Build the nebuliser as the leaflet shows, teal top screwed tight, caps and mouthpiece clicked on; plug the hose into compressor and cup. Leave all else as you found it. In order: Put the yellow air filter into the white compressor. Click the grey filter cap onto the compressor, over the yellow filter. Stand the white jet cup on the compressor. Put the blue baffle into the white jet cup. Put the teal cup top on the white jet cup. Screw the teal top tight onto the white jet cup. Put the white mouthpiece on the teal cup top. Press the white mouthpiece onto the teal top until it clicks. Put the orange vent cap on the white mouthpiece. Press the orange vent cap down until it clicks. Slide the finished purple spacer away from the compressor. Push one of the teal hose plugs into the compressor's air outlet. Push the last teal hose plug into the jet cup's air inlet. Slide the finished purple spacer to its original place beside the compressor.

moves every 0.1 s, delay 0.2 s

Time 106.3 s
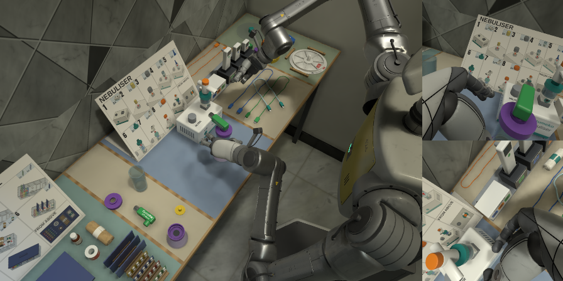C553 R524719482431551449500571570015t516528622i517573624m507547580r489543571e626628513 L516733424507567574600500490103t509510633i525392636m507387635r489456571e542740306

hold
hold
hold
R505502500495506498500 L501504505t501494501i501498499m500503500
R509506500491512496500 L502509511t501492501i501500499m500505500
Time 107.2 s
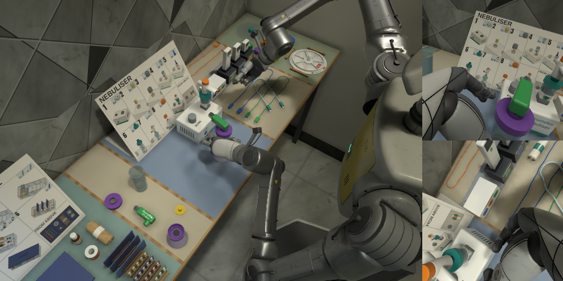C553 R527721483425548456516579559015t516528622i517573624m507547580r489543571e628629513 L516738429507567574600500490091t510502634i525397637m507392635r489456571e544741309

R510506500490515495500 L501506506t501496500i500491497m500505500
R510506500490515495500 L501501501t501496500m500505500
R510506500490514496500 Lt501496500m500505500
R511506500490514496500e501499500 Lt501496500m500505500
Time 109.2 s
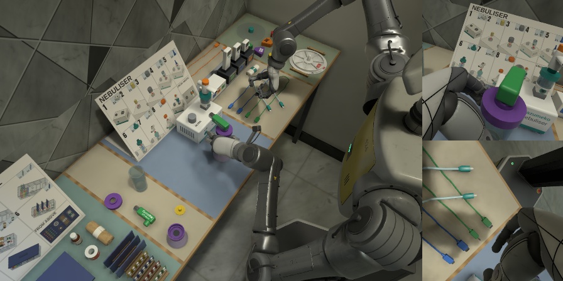C553 R549738490428568513553566446015t516528622i517573624m507547580r489543571e634633514 L517743434507567574600501490059t513481634i525395637m507418635r489456570e546742312

Lt500486498i500503501m500511498r500500497
R501499498500500500500 Lt500487498m500512497r500500497
R501499498499501500500 Lt500487498i500502500r500500497
R504502500496506498500 L500495498t500487498r500499497
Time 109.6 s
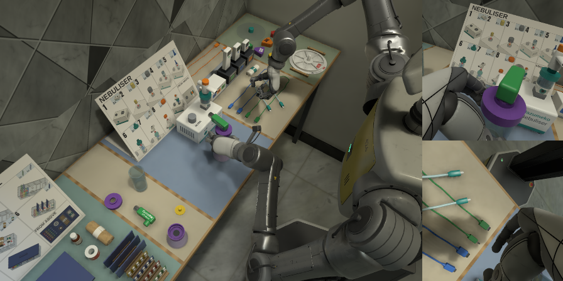C553 R549738490429569514552565444015t516528622i517573624m507547580r489543571e634633514 L517743434507567574600501490055t514479634i525397638m507417636r489456567e546742312

R507504501494512495500 L499491496t500487498r500499497
R509505501493515494500 L495491486t500487497r500499497
R509505501492516494500 L490494474t500487498m500513497e492497477
R509505501492516494500e498501500 L486496466t500487498r500499498e491495468
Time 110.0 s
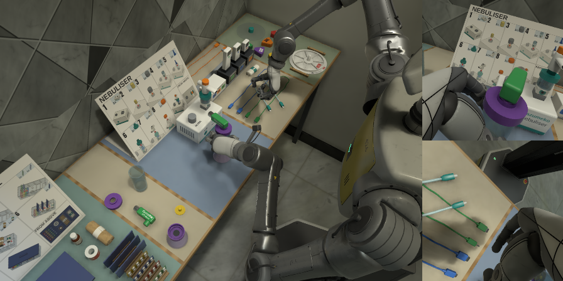C553 R552740491434573518547558433015t516528622i517573624m507547580r489543571e634634514 L516741433507567574600501490052t514479634i524404639m507418636r489455563e545741310

R509505500492515494500 L485498464t500487498i501496499e493494466
R509505501492515493500 L484498464t500486497r500499499e495493465
R509506503492515493500 L485499465t500486497e496492465
R509506503492515494500 L485499465t500486497m499514496e497491464
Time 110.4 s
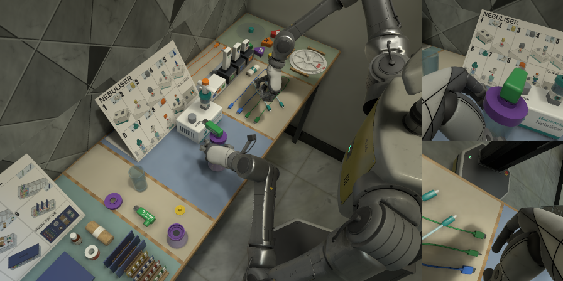C553 R556743492447582522534545417015t516528622i517573624m507547580r489543571e634635514 L510740419507567574600501490051t514479634i525404639m507418636r489454560e542739295

R509506502492515494500 L486500465t500487498e498490465
R509505502492515493500 L488501469t500487498e500491469
R508505502492515493500 L490503476t500487498e501492476
R508506503493515493500 L494506486t500487498e502496487
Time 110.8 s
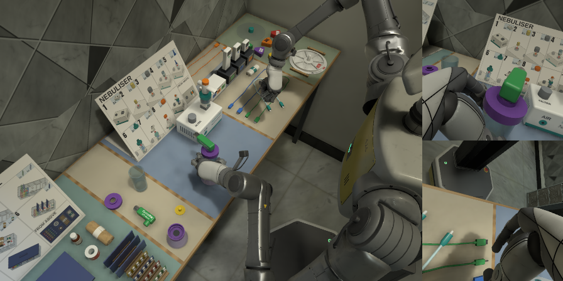C553 R561747494463590522515529405015t516528622i517573624m507547580r489543571e635636514 L502740403507567574600501490051t514479634i525405639m506418636r489454560e542735280

R509506503493515493500 L499507494t500487498
R509506503492515493500 L501504498t500487498
R509506503492515493500 Lt500486497
R508506503492515493500 Lt500486497
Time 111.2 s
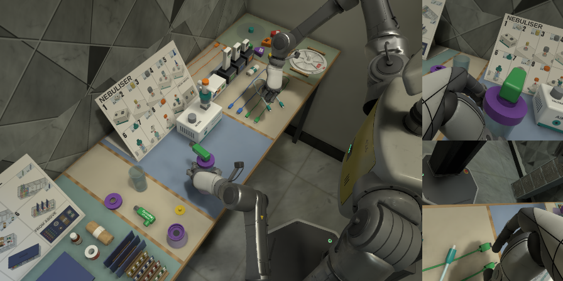C553 R565750495478596517495517402015t516528622i517573624m507547580r489543571e635638515 L501742399507567574600501490051t514479634i525405639m506418636r489454560e543734276

R508506503492515493500 Lt500486498
R508506503493515493500 L500501500t500486498
R508506503493515493500 Lt499486498
R508506503492515493500 Lt499486498
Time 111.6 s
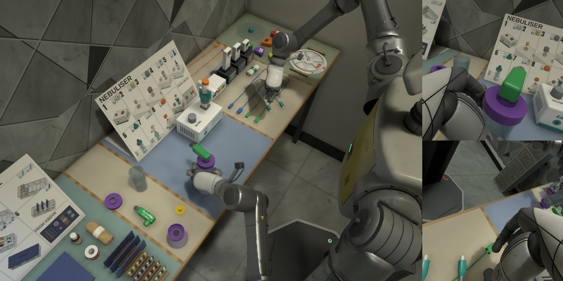C553 R568753497491599510476507403015t516528622i517573624m507547580r489543571e636640515 L501742399507567574600501490051t514479634i525405639m506418636r489454560e543734276

R509506504492514492500 Lt499486498
R509506504492514492500 Lt499486497
R509507503492515493500 Lt499486497
R509507503492515493500 Lt499486497
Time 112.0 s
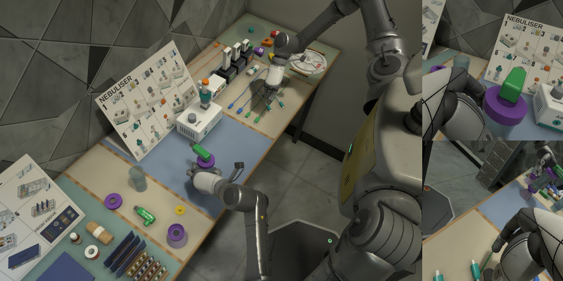C553 R573756498505600496453499412015t516528622i517573624m507547580r489543571e636643515 L501742399507567574600501490051t514479634i525405639m506418636r489454560e543734276

R509506504492514492500 Lt499486498
R509506504492514492500 Lt499486498
R509507504492515492500 Lt499486498
R510508504492515492500 Lt499486497
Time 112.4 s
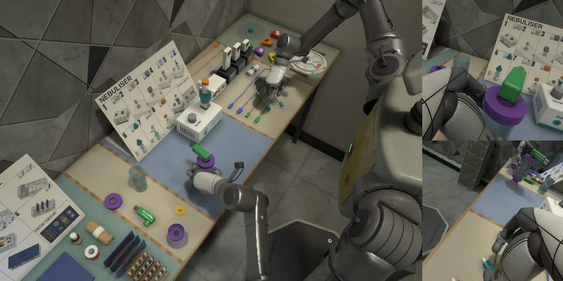C553 R577759500513598483436496423015t516528622i517573624m507547580r489543571e636646516 L501742399507567574600501490051t514479634i525405639m506418636r489454560e543734276

R510507504492514493500 Lt499486497
R510507504492514493500 Lt499486497
R510507504492514492500 Lt499487498
R509507504491514492500 Lt499487498
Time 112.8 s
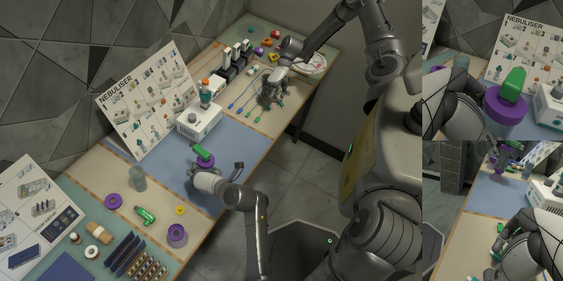C553 R582763501520592465419495442015t516528622i517573624m507547580r489543571e636650516 L501742399507567574600501490051t514479634i525405639m506418636r489454560e543734276

R509507504491514493500e496508500 Lt498486498
R508506503493512494500 Lt498486498
R506504502495509495500 Lt498486498
R504502500 Lt498486498
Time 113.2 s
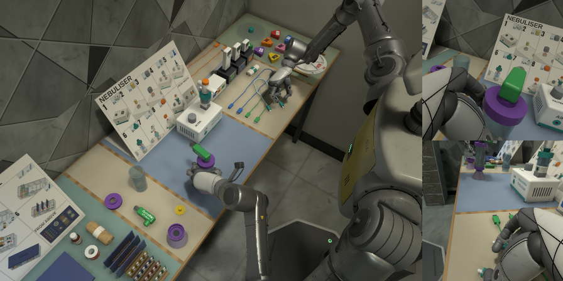C553 R585766503521584451409498459015t516528622i517573624m507547580r489543571e635653516 L501742399507567574600501490051t514479634i525405639m506418636r489454560e542735276

Lt498486497
R501499499500500500500 Lt498486497m501513496
Lt498486497
Lt498486498
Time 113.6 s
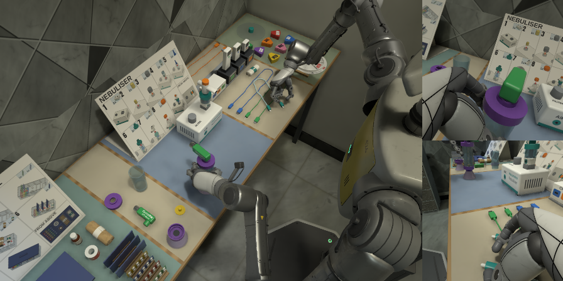C553 R586767503520582446407500464015t516528622i517573624m507547580r489543571e636654516 L501742399507567574600501490051t514479634i525405639m507418636r489454560e542735276

R500500499 Lt498486498
R499506499 L501501498502500501500t498486498
R498512498 L502502496503500501500t498486498
R498512498 L502501496503500501500t498485497m499513497
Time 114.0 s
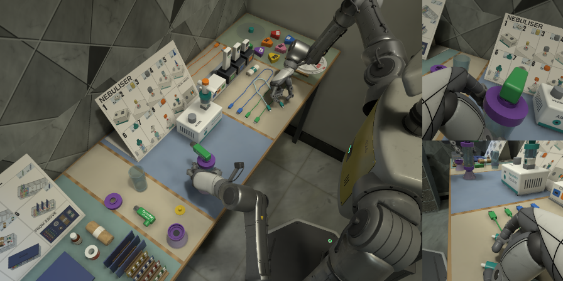C553 R586768503521582446407500464015t516528622i517573624m507547580r489543571e635655516 L501742399507566575600501490052t514480634i525405639m508418635r489454560e543735276

R500508499501501500500 L503500496503500502500t498486497
R501505499 L502501495503500502500t498486497
R501503499 L502501495503500501500t498487498
Lt498487498m499514496
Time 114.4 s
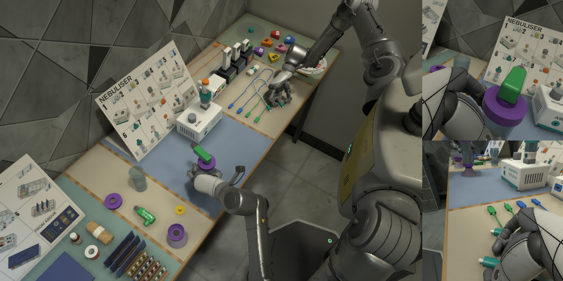C553 R586772503520582446406500465015t516528622i517573624m507547580r489543571e633659516 L501743398505564577599503490051t514479634i525405639m507418636r489454560e547736274

L501501498t498487498
Lt498487498
Lt498487498
Rt500501500i500498500 Lt499490498i500497499m500511497
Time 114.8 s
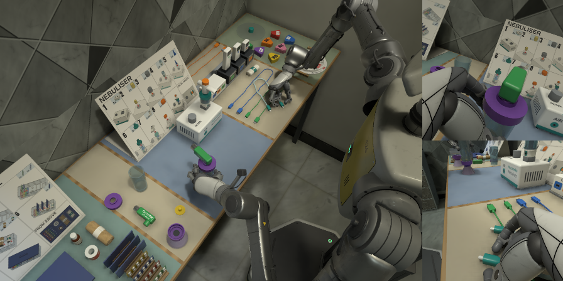C553 R586773503520582447406500465015t516528622i517573624m507547580r489543571e633659516 L502743397505562578599504490051t514478634i525405639m507417636r489454560e548736273

Rt501504500i501495500 Lt500497499i500499500m500504499
Lt500501500i500499500m500499500
Rt501504500i501495500 Li500499500
Rt500504500i500495500 Lt500501500m500499500
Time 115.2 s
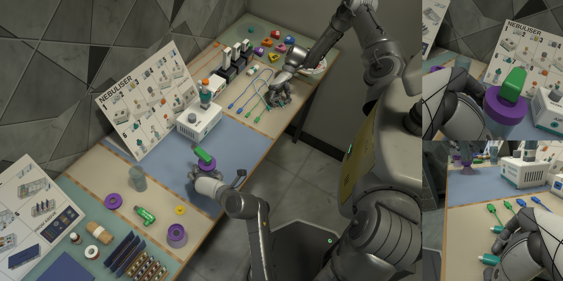C553 R586773503520582447406500465010t517531622i518569624m507547580r489543571e633659516 L502743397505562578599504490053t514480634i525405639m507416636r489454560e548736273

Rt500504500i500495500
Rt500504501i500495500 Lt500503500m500497500
Rt501504501i501495500 Lt499508500i500495499m500492500r500501503
Rt500501500i500497500 Lt498515500i501489498m500487499r500502506
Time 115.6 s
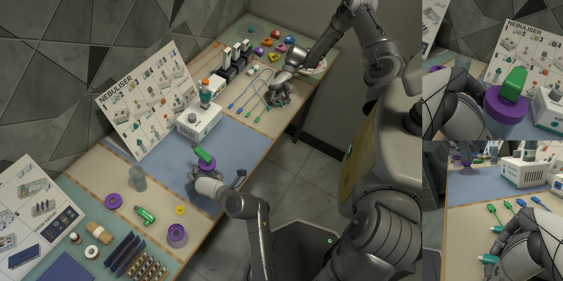C553 R586773503520582447406500465003t517536622i519564624m507547580r489543571e633659516 L502743397505562578599504490056t513482634i525404639m507414636r489454560e548737273

Rt500505498i501495497m500500499r500500499 Lt497518500i501487497m500483499r500503507
Rt501510496i502490494m500500497r500500497 Lt497516500i501488497m500486499r500501506
Rt501514494i502486492m500500496 Li500492498r500500505
Rt501514495i502487493r500500497
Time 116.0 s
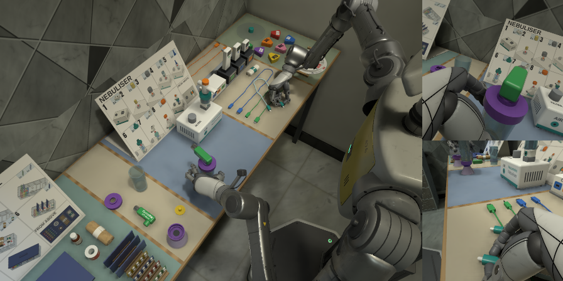C553 R586773503520582447406500465001t518537622i519562623m507547578r489544569e633659516 L502743397505562578599504490093t510503634i526392636m507395635r489456568e548737273

Rt501514495m500500497r500500497 Li500497499r500500502
Rt501514496m500500497r500500497
Rt501514495m500500497r500500497
Rt501513495m500500497r500501497
